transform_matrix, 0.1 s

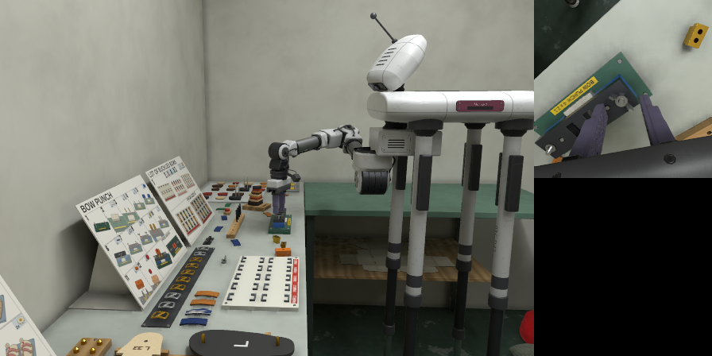R 571 -103 91, 1 1 -100, 42 91 1, 40. Base. Camera 481 1518 516, 8 -98 -18, -100 -8 -1
matrix: -0.910 0.415 0.006 0.571 0.415 0.910 0.006 -0.103 -0.003 0.008 -1.000 0.091; gripper: 0.040
base: 0.000 0.000 0.000

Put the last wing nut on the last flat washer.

matrix: -0.927 0.375 0.006 0.585 0.375 0.927 0.007 -0.072 -0.003 0.008 -1.000 0.122; gripper: 0.053
